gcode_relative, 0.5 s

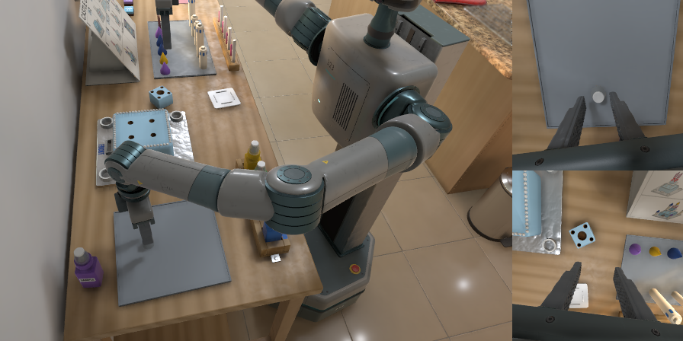R 458 -498 1068, 0 0 -100, -26 -96 0, 56. L 717 83 917, 0 0 -100, 8 100 0, 42. Base. Camera 768 632 1767, -35 -55 -75, -89 45 9

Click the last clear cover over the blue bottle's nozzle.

T2 G91 G1 X-0.4 Y-0.7 Z-33.8
